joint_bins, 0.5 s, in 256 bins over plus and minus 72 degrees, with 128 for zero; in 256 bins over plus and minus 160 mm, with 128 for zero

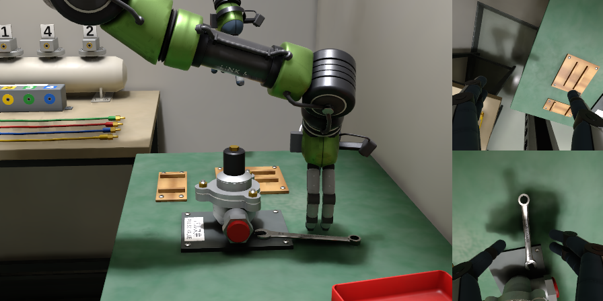R joints -1 20 53 41 -72 85, 566 -142 55, -1 -1 -100, -11 -99 1, 68, tips 0 -44 143, 12 41 143, -12 42 144. L joints 26 2 100 41 -106 89, 457 324 192, 0 0 -100, 26 -97 0, 126, tips 0 75 145, 12 -73 147, -12 -74 147. Torso joints 815. Base. Camera 366 -1021 457, 6 95 -32, 100 -6 0

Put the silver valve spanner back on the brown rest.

127 127 128 127 129 128 58 128 141 121 128 116 123 128 115 122 128 128 128 128 128 128 255 128 128 128 128 128 128 128 128 128 128 128 128 128
